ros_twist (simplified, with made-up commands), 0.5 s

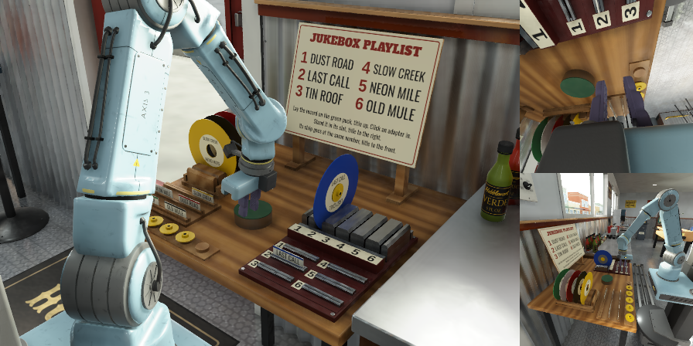R 445 82 112, 0 15 -99, -100 0 0, 22. Base. Camera -250 -561 647, 67 60 -44, 65 -76 -3

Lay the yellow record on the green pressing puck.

twist: {linear: {x: 0.075, y: 0.253, z: 0.088}, angular: {x: 0.68, y: 0.01, z: 0.00}}
gripper: {position: 0.022}
cmd_vel: {linear: {x: 0.000, y: 0.000}, angular: {z: 0.000}}
